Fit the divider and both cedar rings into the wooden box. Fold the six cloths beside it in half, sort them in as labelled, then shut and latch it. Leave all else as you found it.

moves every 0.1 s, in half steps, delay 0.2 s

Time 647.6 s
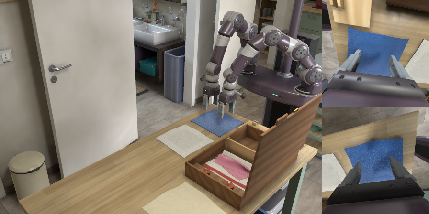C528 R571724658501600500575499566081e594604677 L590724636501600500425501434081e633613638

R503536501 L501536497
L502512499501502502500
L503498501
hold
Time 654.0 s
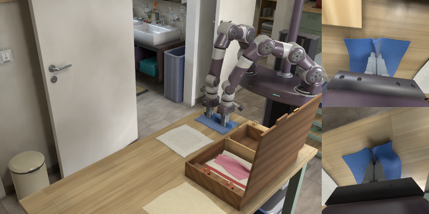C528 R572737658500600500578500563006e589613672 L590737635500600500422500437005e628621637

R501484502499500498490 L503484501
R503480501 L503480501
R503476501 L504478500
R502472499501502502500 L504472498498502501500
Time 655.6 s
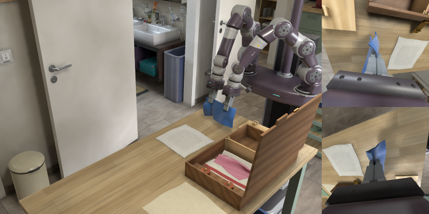C528 R571706647482597485575523562005e609592686 L589705625481597485425476438005e647598638

R510466450491498509500 L512466453491496509500
R515474450495496507500 L518472451492498506500
R520482447494496505500 L521480449494498505500
R522484446494498505500 L523486448494498505500
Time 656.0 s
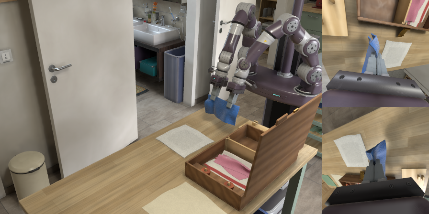C528 R572698637476595479572532562005e614591686 L591698615475594479428467439005e654594635

R523486448494498505500 L523488448494498505500
R523488448494498505500 L523486448496498504500
R523488448496498504500 L525484447496498504500
R521488449496498504500 L522486451494496505500
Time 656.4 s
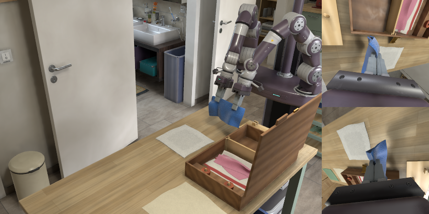C528 R577696625472593475570537561005e616592683 L596696604472593476430463439005e658592631

R513492469 L514492470
R506496490 L506496490
hold
hold
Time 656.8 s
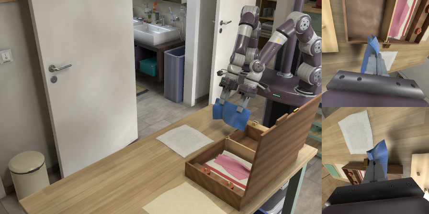C528 R580694618471592474569539561005e617593680 L599694597470592473432460439005e661591629

hold
R501498502499500503500
R503498496 L503498496
R510494479497498504500 L512494478497500504500
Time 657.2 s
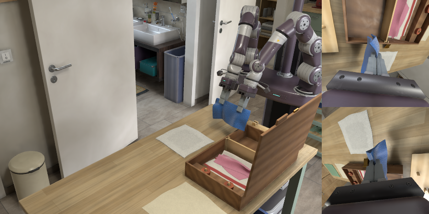C528 R579694618471592473569540561005e617593680 L599694597471592473432460439005e661591629

R518492460496498504500 L519492459496498504500
R525492447496498504500 L525492447496498504500
R526494444496498504500 L526492444496498504500
R526496444 L528494445
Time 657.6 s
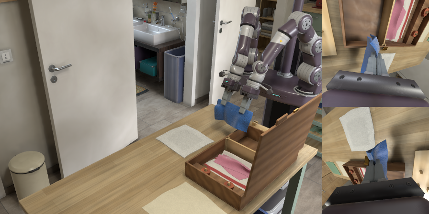C528 R582694611469591472567542561005e619595677 L602693590469590471433457439005e663590627

R525496447496498502500 L527496446495498503500
R525496447495498503500 L527496446495498503500
R525498447496498504500 L528496445495498503500
R525498447 L528496445
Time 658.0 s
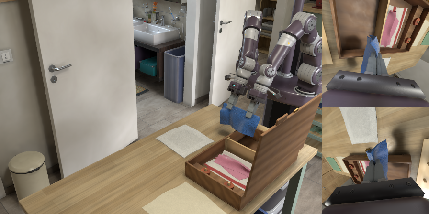C528 R587693599467589469566545561005e620598670 L607693579467589469435455440005e665590622

R525498447496498502500 L526498444496498502500
R525500447495496503500 L527500446496496504500
R523504452496498504500 L526500449
R523508457 L525504456496498502500
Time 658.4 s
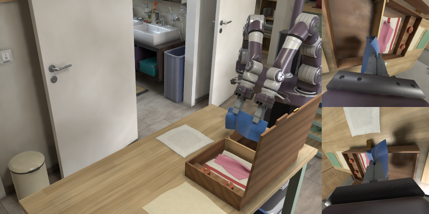C528 R593694588466588467564547561005e622602663 L612694567466588467436452440005e667590616

R521512462496500502500 L524510459496500502500
R519516468495498503500 L525516461
R519520470e510526475 L522518464497500504500e518534486
R518520473497500504500 L520518469
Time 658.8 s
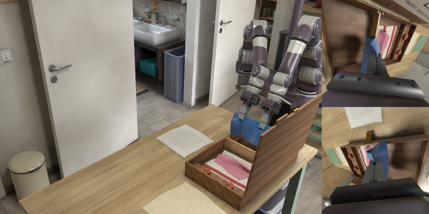C528 R597697579464587466563549560005e625607656 L617696559466587464437450440005e666591610

R514522479497500504500e509534482 L520520477500502504500e533556508
R509516482 L512516478
R503526492 L510522484e508530489
R499516494 L505516488
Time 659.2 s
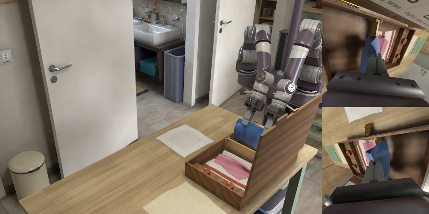C528 R600702573463586465562551560005e626613652 L620702553464585463438448441005e667597607

R495524498 L498522496
R494524501 L496520497
R495522503 L496518497
R497514504 L498512501
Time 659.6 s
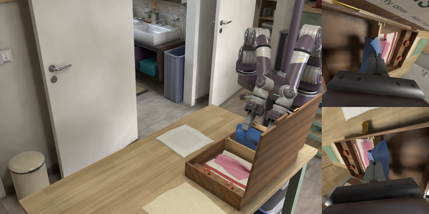C528 R600707572463586464562551560005e626616650 L620706551464586463438448441005e667601605

hold
L501496502
hold
Le499500498
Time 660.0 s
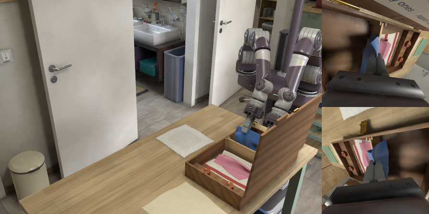C528 R600709572463586464562551560005e626617649 L620708551464586463438448441005e666603605

hold
hold
hold
R497500504 L500498500
